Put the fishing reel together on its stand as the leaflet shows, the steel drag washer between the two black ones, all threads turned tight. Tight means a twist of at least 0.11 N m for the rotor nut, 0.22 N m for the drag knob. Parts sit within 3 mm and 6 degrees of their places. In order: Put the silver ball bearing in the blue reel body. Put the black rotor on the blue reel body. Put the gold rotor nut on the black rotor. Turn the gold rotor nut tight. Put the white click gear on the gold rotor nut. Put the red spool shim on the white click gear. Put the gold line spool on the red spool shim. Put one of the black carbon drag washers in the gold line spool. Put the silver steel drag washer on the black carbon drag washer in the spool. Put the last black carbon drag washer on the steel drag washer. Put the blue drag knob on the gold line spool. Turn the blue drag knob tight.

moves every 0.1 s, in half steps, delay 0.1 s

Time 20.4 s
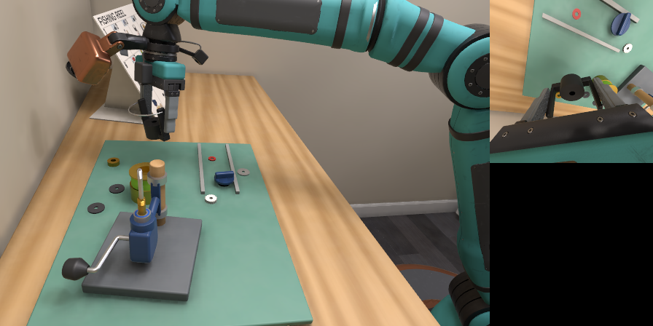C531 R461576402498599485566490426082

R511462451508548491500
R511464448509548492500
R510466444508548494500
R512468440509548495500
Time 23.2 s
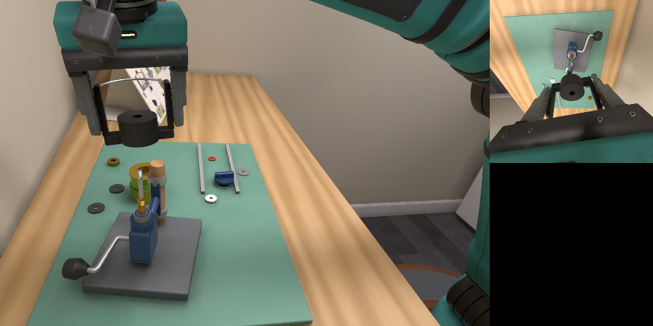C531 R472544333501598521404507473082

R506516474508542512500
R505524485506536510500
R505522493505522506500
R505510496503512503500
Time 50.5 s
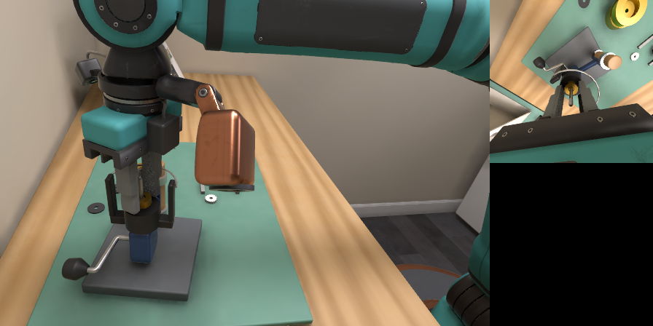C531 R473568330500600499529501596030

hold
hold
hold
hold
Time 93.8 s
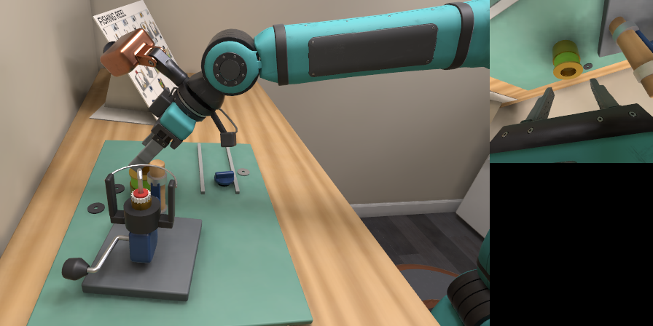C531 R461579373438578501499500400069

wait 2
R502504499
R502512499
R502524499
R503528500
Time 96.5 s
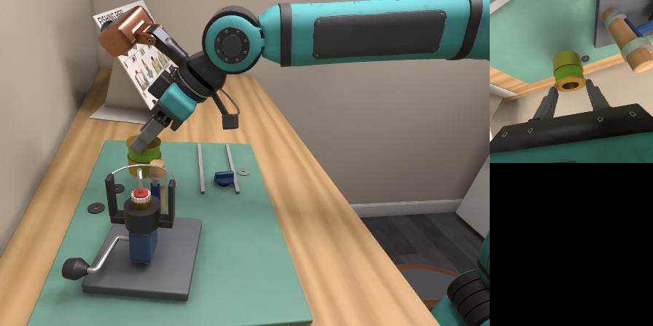C531 R461566373438579501499500400053

R519394436500490500500
R522404415500486500500
R526418399500484500500
R529428386498484501500
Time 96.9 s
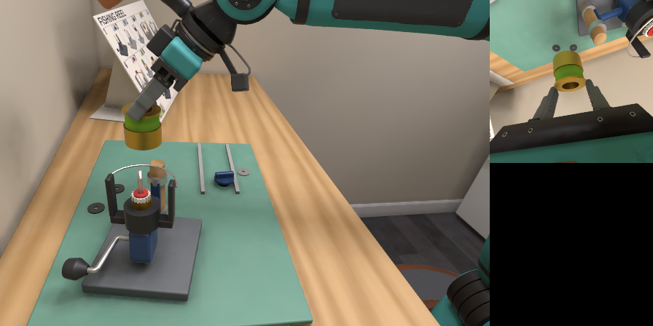C531 R463551364438579498503500400053

R532434381498484501500
R534436376498482501500
R534446379500482500500
R532460386500482500500
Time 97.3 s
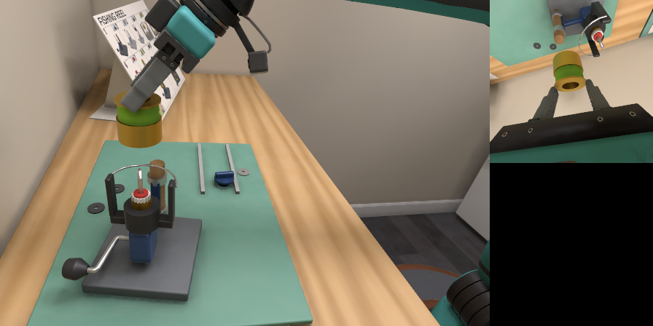C531 R467540345439579493512500401053

R524488417
R514512451498492501500
R507518481
hold
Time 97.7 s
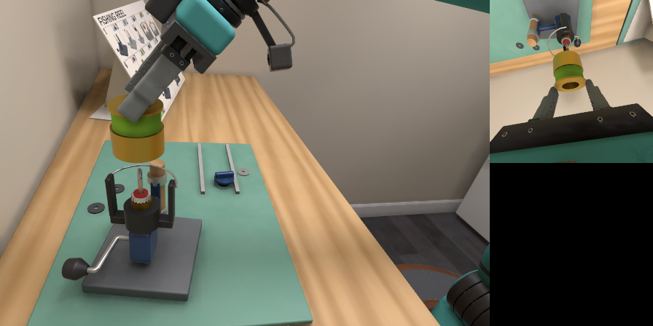C531 R471536330439579488520501402053

hold
R503498500
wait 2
R503508500
R503522500
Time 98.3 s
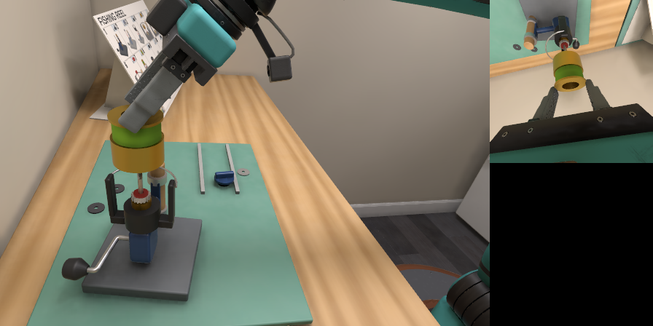C531 R471538329439578487521500402053

R503536500
R503544500
R504542499
R504534499
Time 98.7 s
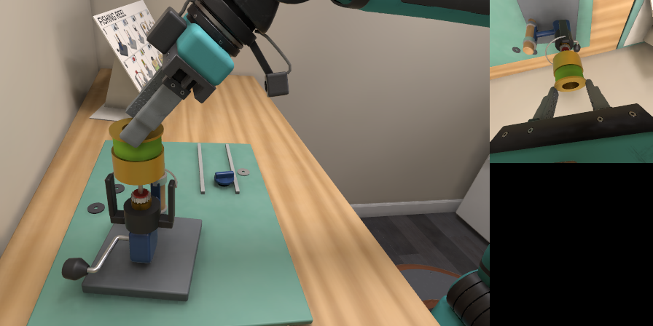C531 R471544329439578487521500402053

R504524499
R503516500
R503510500
R503506500
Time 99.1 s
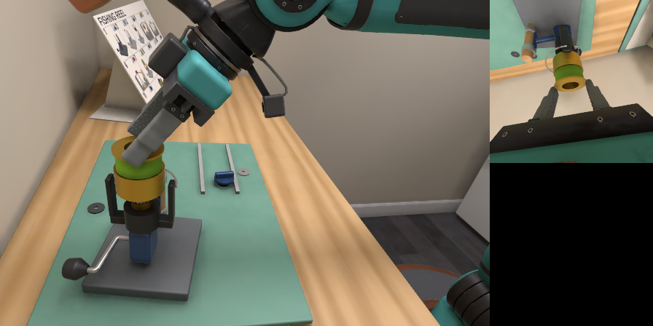C531 R471549329439578487521500402053

hold
hold
hold
R503510500
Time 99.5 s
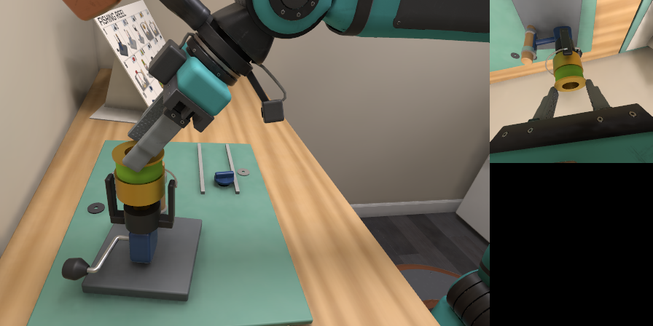C531 R471550329439578487521500402053

R503522500
R503534500
R502534499
R504528499
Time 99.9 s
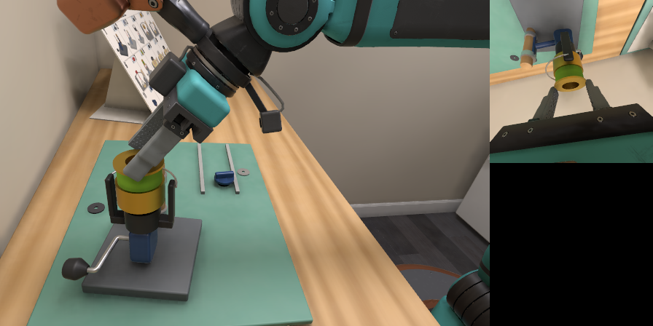C531 R471554329439578487521500402053

R502518499500500500515
R504510499
hold
hold
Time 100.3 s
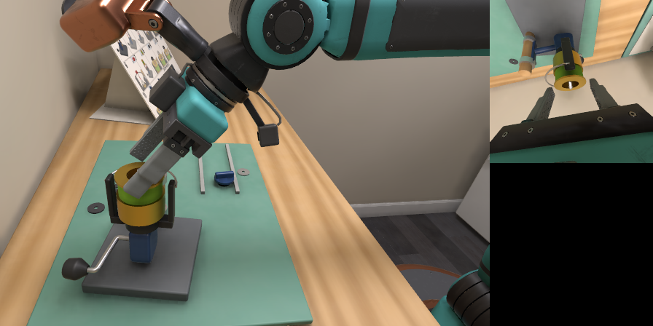C531 R471558329439578487521500402068

R503496500
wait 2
R501482502
R494468508500498500494
R472462532500492500500
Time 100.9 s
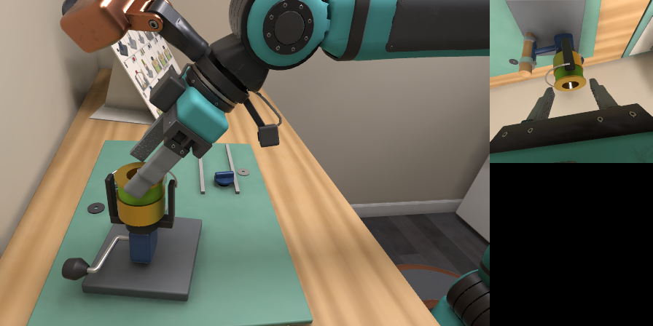C531 R471557329439578487521500402068

R446468557500486500494
R424480581500480500500
R412492591498476501493
R409502596498474501500
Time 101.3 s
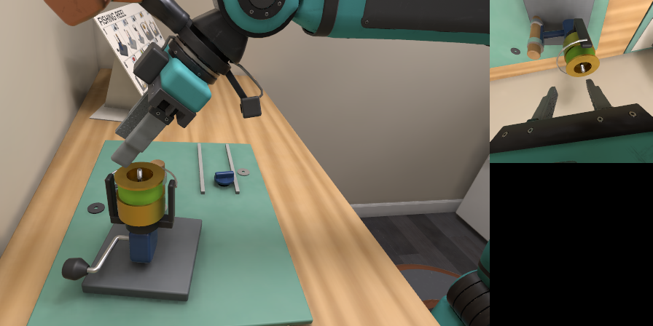C531 R464552337440579484527500404056

R410514595500476503494
R419534587500478503500
R432556574500482503497
R450582553500486503500
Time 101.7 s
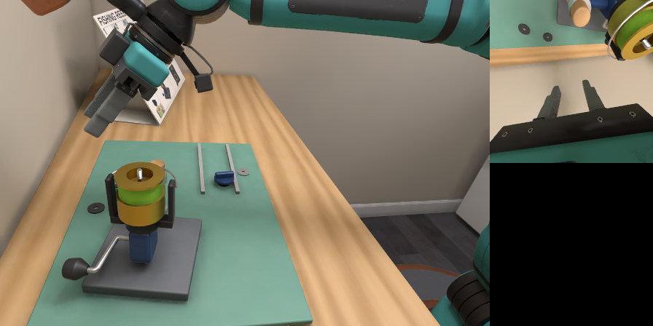C531 R447556354443578474542500409039

R468598533
R486608517
R497610505500498500496
R501612502
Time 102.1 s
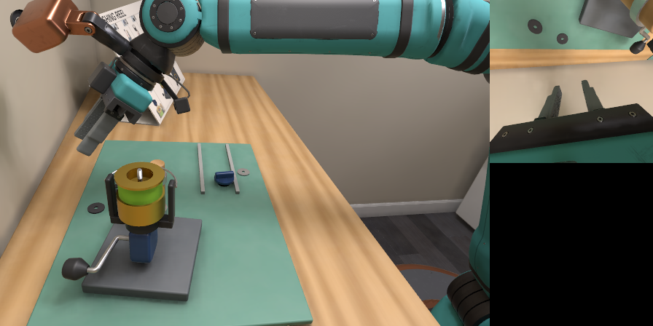C531 R442572360444578471546500411035

R503608500
R503590500
R504566499
R504536499
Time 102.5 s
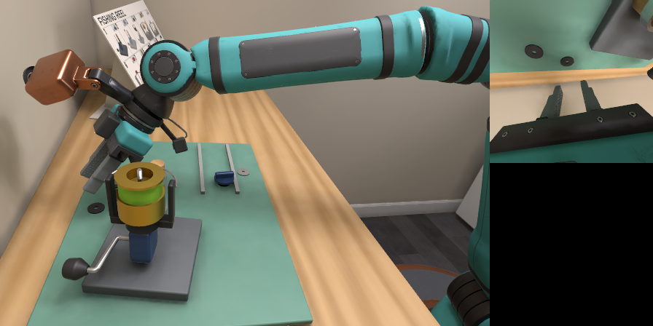C531 R441590360444578471546500411036

hold
hold
hold
R502508499
R502520499
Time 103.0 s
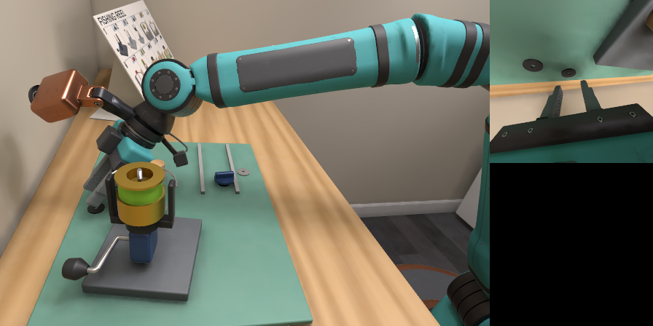C531 R442593360444578471546500411036

R502530499
R502528499
R503518500
hold
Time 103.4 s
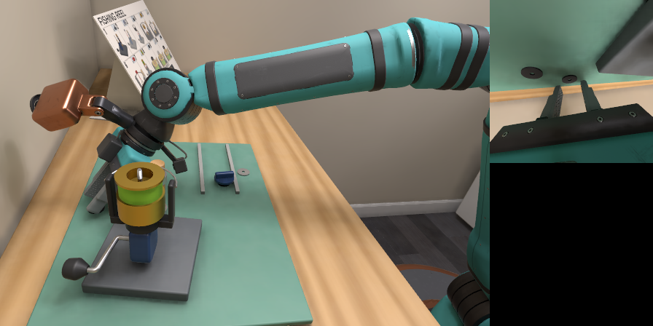C531 R442597360444578471546500411036

hold
hold
R502496499500500500497
hold
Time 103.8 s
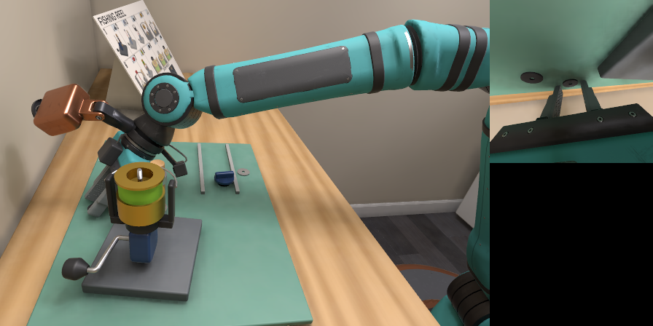C531 R442599360444578471546500411036

R502498499500500500497
hold
R503496500500500500497
hold
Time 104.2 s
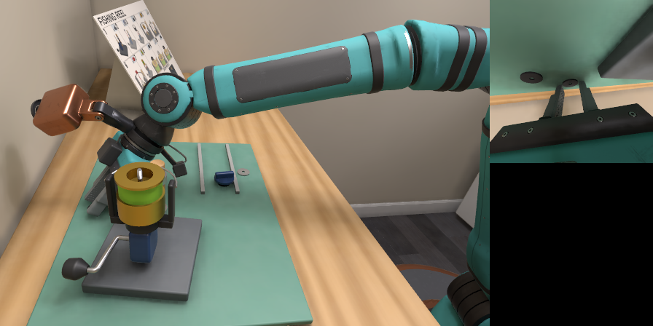C531 R442599360444578471546500411026

R503496500500500500497
hold
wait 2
R502482499
R502464499
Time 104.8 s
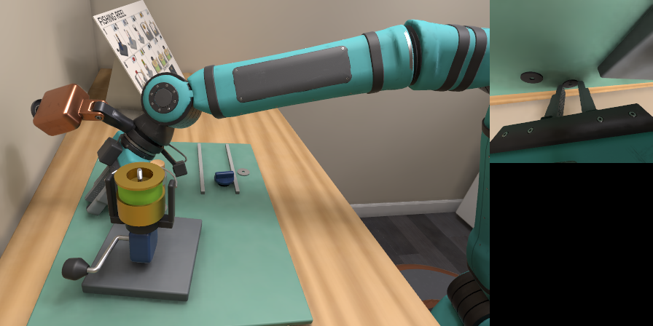C531 R442599360445578471546500411026

R503434500
R504410499
R506392498501502502500
R509386492
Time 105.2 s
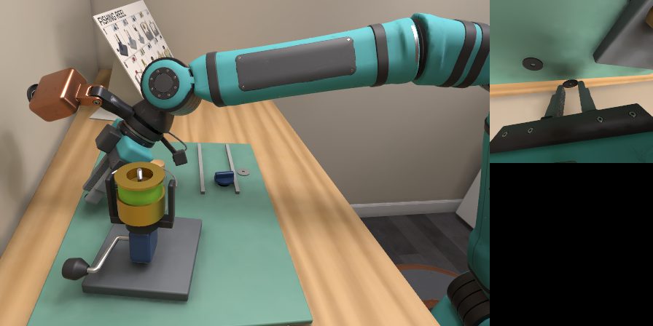C531 R442591360445578471546500411026

R517384483501504502500
R528386474500506500500
R543394458500510500500
R557402444498514501500
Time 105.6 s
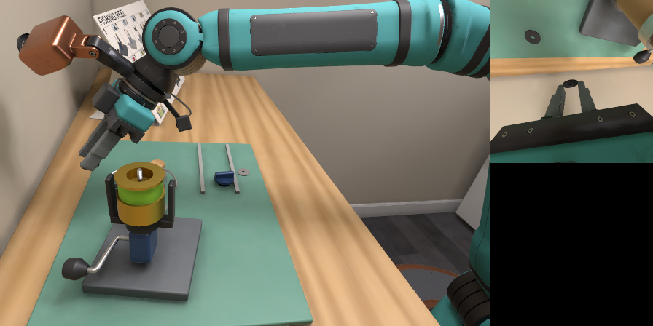C531 R444572358444578472545500411026

R571414429498518501500
R579424420500520500500
R583432416500522500500
R585438414500522500500
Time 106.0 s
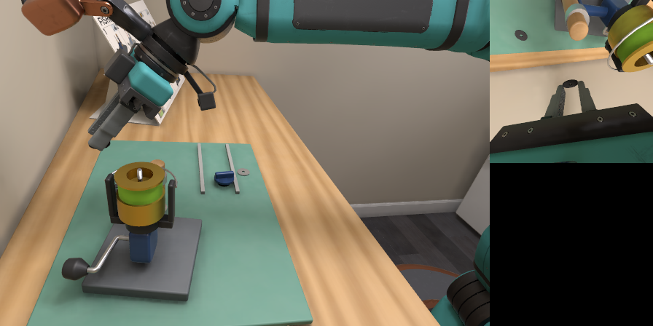C531 R455556346441578478535500406026

R586446416500522500500
R580460421500520500500
R558488442500514500500
R534512466
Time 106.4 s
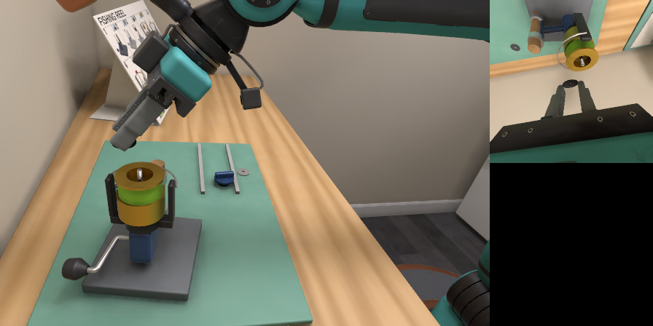C531 R467549334439578485524500403026

R515522487
hold
hold
hold
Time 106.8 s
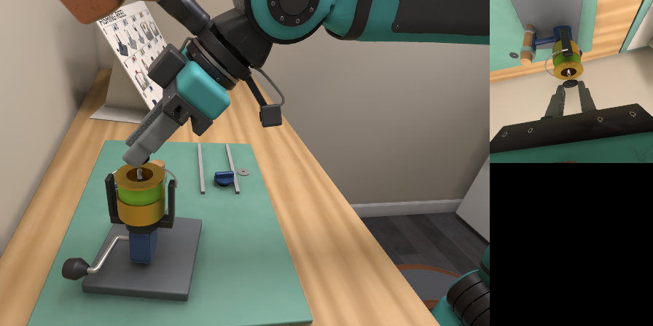C531 R471551329438578487521500402026

hold
R504506499
R506514500
R506518500
R503516500
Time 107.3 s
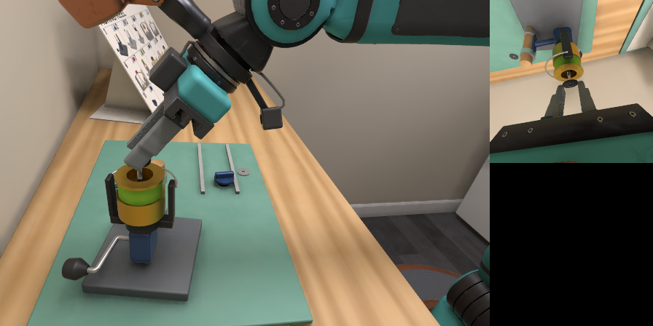C531 R471552329439578487521500402026

R503510500
R503508500
hold
hold
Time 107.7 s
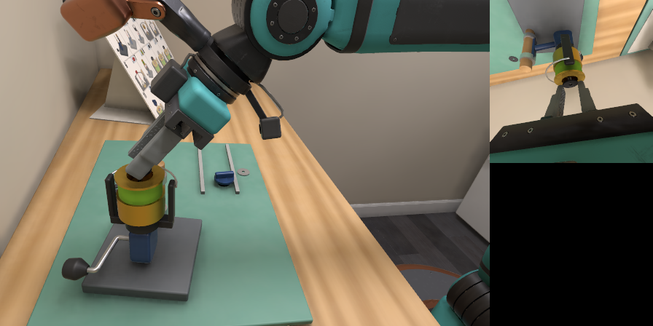C531 R471555329438578487521500402026

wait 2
R502498499
R502500499
R502502499
R504502499500500500510
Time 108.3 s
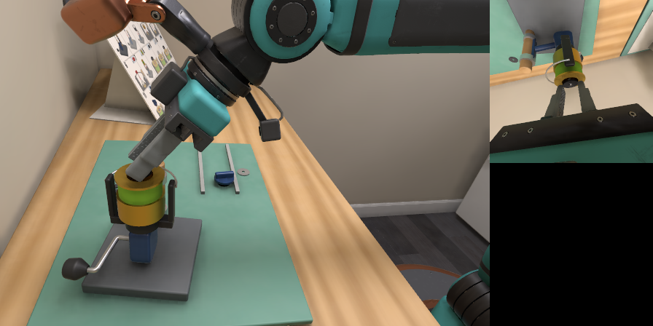C531 R471556329439578487521500402026

hold
hold
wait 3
R510486502
R521476509500502500500
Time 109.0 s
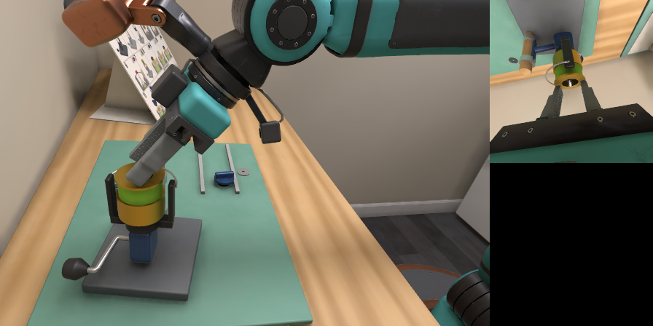C531 R472556329439578487521500402036

R537476534500504500500
R552490564502508499500
R557516591502510499500
R556538605500512497500
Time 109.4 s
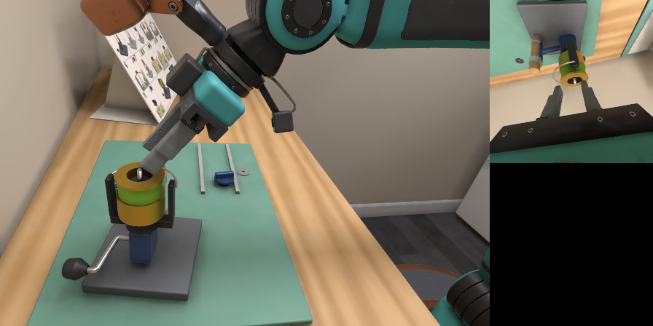C531 R476554334439578488519500402036

R552552611500512497500
R552556613502512496500
R552556613502512496500
R553554615502514496500
